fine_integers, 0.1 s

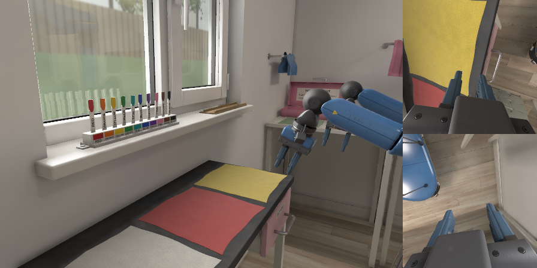R 401 -140 864, 17 0 -98, 98 0 17, 61. L 494 214 864, 35 0 -94, -94 0 -35, 30. Base. Camera 257 1064 1163, 53 -82 -23, -84 -54 0
40119,-13957,86351,21271,21310,1828,6105,49398,21412,86384,-20305,20199,-3655,3015,0,0,0

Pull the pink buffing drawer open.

40314,-13989,86247,21290,21328,1813,6105,49595,21380,86270,-20316,20210,-3618,3015,-3294,292,392
